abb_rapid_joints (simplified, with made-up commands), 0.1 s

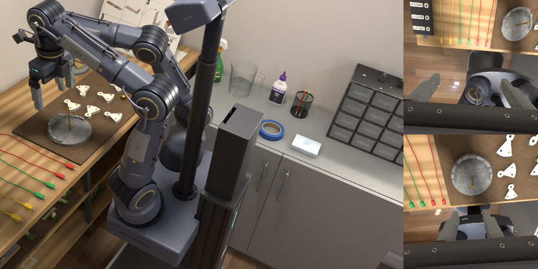R joints -59 47 -52 60 20 104 17, 442 8 1099, -21 0 -98, 0 -100 0, 42. L joints -111 22 -114 75 0 113 -5, 303 219 1245, 0 0 -100, 0 -100 0, 110. Torso joints 463. Base. Camera -359 936 1983, 24 -71 -66, -89 -43 14
T_ROB_R: MoveAbsJ [-59.4,47.4,-52.2,59.7,19.6,104.3,16.8], v10, fine, tool0;
T_ROB_R: g_MoveTo 42.2;
T_ROB_L: MoveAbsJ [-110.8,22.4,-114.2,75.2,0.4,112.7,-4.6], v10, fine, tool0;
T_ROB_L: g_MoveTo 110.0;
Set_torso [463.3];
Set_base [0.0,0.0,0.0];

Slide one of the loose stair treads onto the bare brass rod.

T_ROB_R: MoveAbsJ [-59.3,47.2,-52.2,60.7,19.4,103.8,16.1], v40, fine, tool0;
